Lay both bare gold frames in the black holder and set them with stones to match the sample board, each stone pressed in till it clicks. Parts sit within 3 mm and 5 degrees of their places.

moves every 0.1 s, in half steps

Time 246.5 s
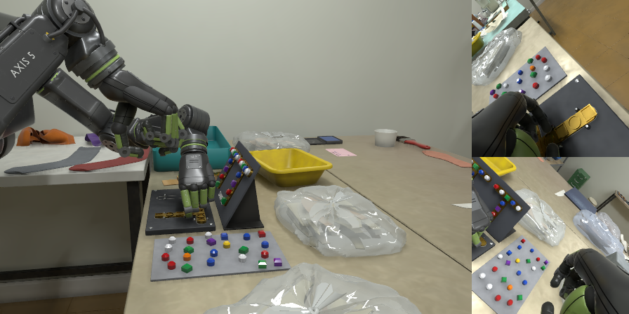C513 R466537398500600500595500532010t517529606i518565607m506543574r490540566l479539559e419529330 L473583453500600500486500599007t517469607i518439607m506455564r490458557l479459552e417549524

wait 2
L496502502t500498499i500502500
L496498502t500500501i500501500
Lt500502500i500498500
Lt500505501i500495500
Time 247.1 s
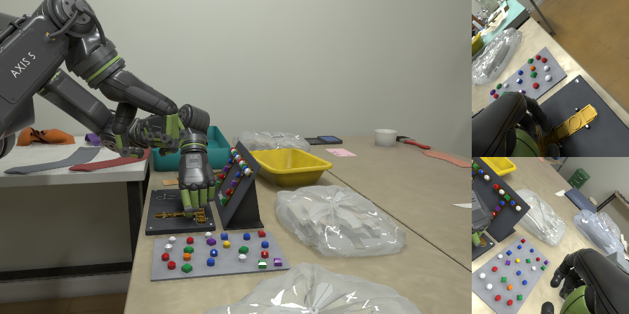C513 R466537398500600500595500532010t517529606i518565607m506543574r490540566l479539559e419529330 L473583453500600500486500599008t517470607i518438607m506455564r490458557l479459552e416549525

Lt500507501i499492500m500501503r500500502l500501502
Lt500506500i499492500m500501505l500500503
L499496503i499496500m500501507r500502506l500501503
L499492503t500502498m500500506r500501505l500500503
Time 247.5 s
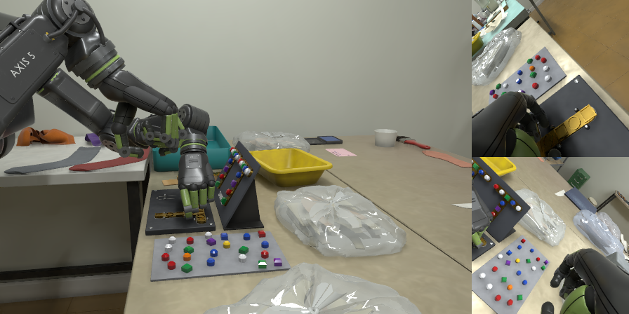C513 R466537398500600500595500532010t517529606i518565607m506543574r490540566l479539559e419529330 L473582453500600500486500599018t517477607i517430607m506457570r490459562l478460555e416549525

L499478503t500500499m500500504r500499503
L497466504m500500503r500500502l500500502
L496462518500498500500t500499500r500500502
L494466540500496500500r500501502
